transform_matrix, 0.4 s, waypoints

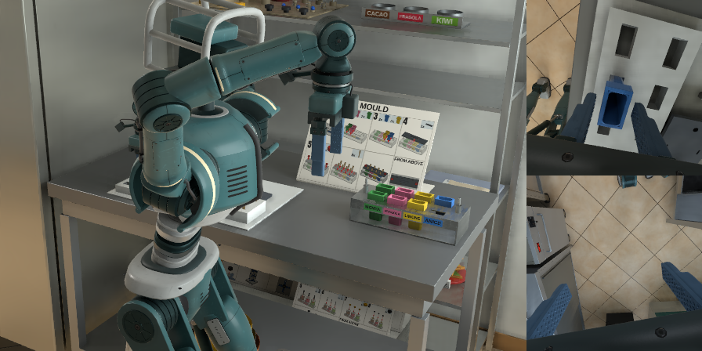R 387 -294 492, 0 0 -100, 0 100 0, 110. L -372 454 92, 0 0 -100, 17 99 0, 44. Base. Camera 680 -1477 930, -30 88 -36, 94 33 2
right matrix: -1.000 0.000 0.000 0.387 0.000 1.000 0.001 -0.294 0.000 0.001 -1.000 0.492; gripper: 0.110
left matrix: -0.986 0.169 0.002 -0.372 0.169 0.986 0.002 0.454 -0.002 0.002 -1.000 0.092; gripper: 0.044
base: 0.000 0.000 0.000

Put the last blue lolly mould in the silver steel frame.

left matrix: -0.986 0.169 0.000 -0.372 0.169 0.986 0.002 0.454 0.000 0.002 -1.000 0.087; gripper: 0.023
